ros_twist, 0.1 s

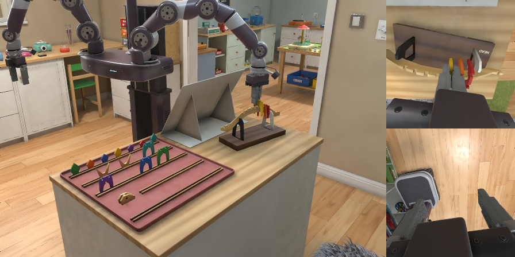R 321 -432 199, 0 0 -100, 0 -100 0, 94. L -164 630 167, 1 0 -100, -95 31 -1, 6. Base. Camera 1178 1270 650, -74 -54 -39, -59 81 0

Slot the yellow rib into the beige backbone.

right_twist: {linear: {x: 0.000, y: 0.000, z: 0.000}, angular: {x: 0.00, y: 0.00, z: 0.00}}
right_gripper: {position: 0.094}
left_twist: {linear: {x: 0.000, y: -0.003, z: -0.042}, angular: {x: 0.03, y: 0.02, z: 0.00}}
left_gripper: {position: 0.000}
cmd_vel: {linear: {x: 0.000, y: 0.000}, angular: {z: 0.00}}
